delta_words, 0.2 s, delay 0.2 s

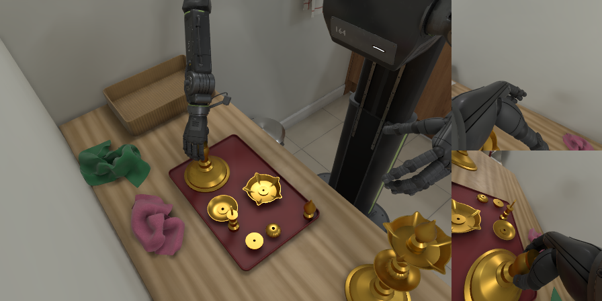R -127 739 658, 0 100 0, -21 0 -98, 36, tips 12 14 105, 17 63 106, 4 63 105, -10 63 103, -23 66 92. L 218 397 329, -77 58 25, 28 -4 96, 81, tips 13 10 103, 18 -89 104, 3 -89 105, -11 -90 102, -24 -88 86. Base. Camera 1696, -6 75 66, 100 8 0

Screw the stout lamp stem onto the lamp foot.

R right 1 down 2 near 1 cw 16 close 17t501510499i500494499m500499500r500494500l500492500 L right 0 B500500500
